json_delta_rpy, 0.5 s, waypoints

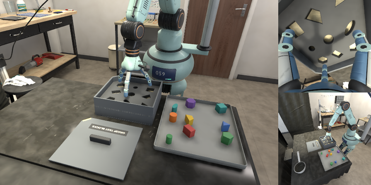R 366 -100 863, 2 0 -100, 52 -85 1, 142, tips 0 -89 144, 74 43 145, -74 43 145. Base. Camera 1091 143 1280, -83 -23 -51, -29 96 3

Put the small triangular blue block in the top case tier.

{"arm": {"position": {"x": 0.7, "y": 5.0, "z": 15.7}, "rotation": {"roll": 0.0, "pitch": 0.1, "yaw": 0.0}, "grip": 0.87, "thumb": {"thumb_x": 0.0, "thumb_y": 19.0, "thumb_z": 3.0}, "index": {"index_x": -13.0, "index_y": -8.0, "index_z": 1.0}, "middle": {"middle_x": 13.0, "middle_y": -8.0, "middle_z": 1.0}}, "base": {"forward": -0.1, "left": 0.0, "turn_left": 0.0}}
